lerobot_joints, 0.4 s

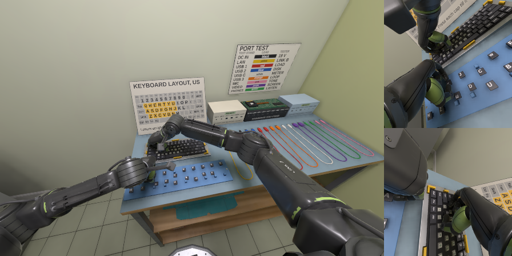R joints 70 13 -76 75 67 -56 -4, 557 59 7, 7 -4 -100, 48 88 0, 14, tips 17 26 106, 17 67 107, 7 43 74, -10 40 66, -21 39 59. L joints 56 35 -73 125 29 -95 77, 426 84 5, -1 -1 -100, -100 2 1, 4, tips 17 -33 106, 18 -59 109, 6 -45 63, -10 -43 56, -22 -41 51. Torso joints 362. Base. Camera 107 -17 515, 75 -16 -64, -20 -98 0
{"right_j1.pos": 70.3, "right_j2.pos": 13.4, "right_j3.pos": -76.1, "right_j4.pos": 75.1, "right_j5.pos": 66.7, "right_j6.pos": -56.4, "right_j7.pos": -3.7, "right_grip.pos": 15, "right_thumb_x.pos": 17.4, "right_thumb_y.pos": 26.0, "right_thumb_z.pos": 106.1, "right_index_x.pos": 17.2, "right_index_y.pos": 67.3, "right_index_z.pos": 107.4, "right_middle_x.pos": 6.6, "right_middle_y.pos": 43.1, "right_middle_z.pos": 73.9, "right_ring_x.pos": -10.0, "right_ring_y.pos": 40.4, "right_ring_z.pos": 66.1, "right_little_x.pos": -20.9, "right_little_y.pos": 39.3, "right_little_z.pos": 59.4, "left_j1.pos": 56.2, "left_j2.pos": 35.0, "left_j3.pos": -73.0, "left_j4.pos": 125.0, "left_j5.pos": 28.9, "left_j6.pos": -94.9, "left_j7.pos": 76.8, "left_grip.pos": 4, "left_thumb_x.pos": 16.6, "left_thumb_y.pos": -33.0, "left_thumb_z.pos": 106.4, "left_index_x.pos": 18.1, "left_index_y.pos": -59.1, "left_index_z.pos": 108.6, "left_middle_x.pos": 6.3, "left_middle_y.pos": -45.2, "left_middle_z.pos": 62.6, "left_ring_x.pos": -10.1, "left_ring_y.pos": -43.1, "left_ring_z.pos": 55.6, "left_little_x.pos": -21.8, "left_little_y.pos": -41.4, "left_little_z.pos": 51.0, "t1.pos": 362.2, "forward.pos": 0.0, "left.pos": 0.0, "turn_left.pos": 0.0}

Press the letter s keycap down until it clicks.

{"right_j1.pos": 70.3, "right_j2.pos": 10.9, "right_j3.pos": -73.0, "right_j4.pos": 66.6, "right_j5.pos": 82.1, "right_j6.pos": -59.6, "right_j7.pos": -33.1, "right_grip.pos": 15, "right_thumb_x.pos": 16.7, "right_thumb_y.pos": 26.0, "right_thumb_z.pos": 106.6, "right_index_x.pos": 17.0, "right_index_y.pos": 67.1, "right_index_z.pos": 107.3, "right_middle_x.pos": 6.6, "right_middle_y.pos": 43.6, "right_middle_z.pos": 73.1, "right_ring_x.pos": -10.0, "right_ring_y.pos": 40.4, "right_ring_z.pos": 66.1, "right_little_x.pos": -21.4, "right_little_y.pos": 39.3, "right_little_z.pos": 58.9, "left_j1.pos": 56.2, "left_j2.pos": 35.0, "left_j3.pos": -73.0, "left_j4.pos": 125.1, "left_j5.pos": 28.9, "left_j6.pos": -94.8, "left_j7.pos": 76.8, "left_grip.pos": 0, "left_thumb_x.pos": 16.6, "left_thumb_y.pos": -38.6, "left_thumb_z.pos": 102.8, "left_index_x.pos": 19.4, "left_index_y.pos": -51.7, "left_index_z.pos": 104.7, "left_middle_x.pos": 6.3, "left_middle_y.pos": -44.8, "left_middle_z.pos": 63.0, "left_ring_x.pos": -10.2, "left_ring_y.pos": -43.4, "left_ring_z.pos": 55.3, "left_little_x.pos": -21.3, "left_little_y.pos": -41.1, "left_little_z.pos": 51.3, "t1.pos": 362.2, "forward.pos": -0.1, "left.pos": -0.2, "turn_left.pos": 0.0}
